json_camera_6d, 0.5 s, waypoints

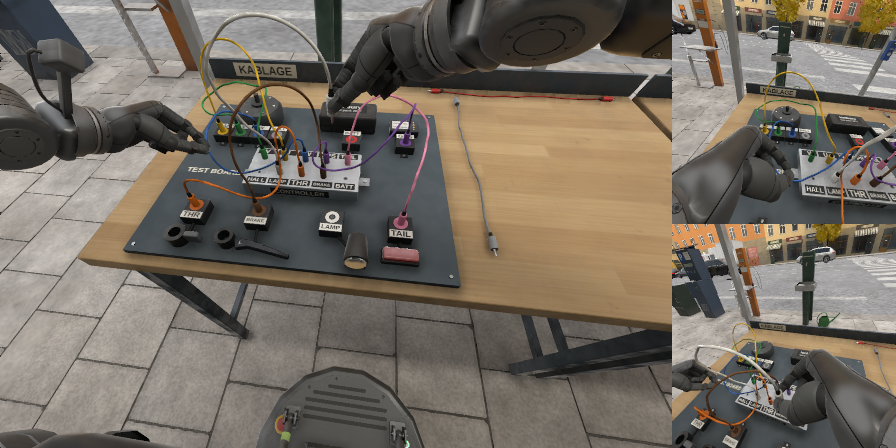R 0 -161 333, -65 39 65, 8 -82 56, 0, tips 14 36 125, 16 59 127, 7 45 64, -10 43 57, -22 42 52. L -235 -137 456, 66 29 69, 23 80 -56, 0, tips 16 -41 123, 17 -53 123, 6 -43 72, -10 -40 64, -21 -39 57. Base. Camera 420, -2 -57 -82
{"right": {"position": [0.000, -0.161, 0.333], "rotation": [-0.757, -0.418, -0.503, 0.079, -0.822, 0.565], "gripper": 0.000, "thumb": [0.014, 0.036, 0.125], "index": [0.016, 0.059, 0.127], "middle": [0.007, 0.045, 0.064], "ring": [-0.010, 0.043, 0.057], "little": [-0.022, 0.042, 0.052]}, "left": {"position": [-0.235, -0.137, 0.456], "rotation": [0.714, -0.526, -0.463, 0.225, 0.798, -0.559], "gripper": 0.000, "thumb": [0.016, -0.041, 0.123], "index": [0.017, -0.053, 0.123], "middle": [0.006, -0.043, 0.072], "ring": [-0.010, -0.040, 0.064], "little": [-0.021, -0.039, 0.057]}, "base": [0.000, 0.000, 0.000]}

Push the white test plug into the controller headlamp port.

{"right": {"position": [-0.004, -0.095, 0.361], "rotation": [-0.754, -0.448, -0.480, 0.123, -0.814, 0.567], "gripper": 0.000, "thumb": [0.016, 0.045, 0.123], "index": [0.017, 0.051, 0.125], "middle": [0.007, 0.045, 0.064], "ring": [-0.010, 0.043, 0.056], "little": [-0.022, 0.042, 0.052]}, "left": {"position": [-0.234, -0.136, 0.457], "rotation": [0.713, -0.528, -0.461, 0.227, 0.796, -0.561], "gripper": 0.001, "thumb": [0.015, -0.035, 0.124], "index": [0.016, -0.059, 0.125], "middle": [0.006, -0.043, 0.075], "ring": [-0.010, -0.040, 0.067], "little": [-0.021, -0.039, 0.059]}, "base": [0.000, 0.000, 0.000]}
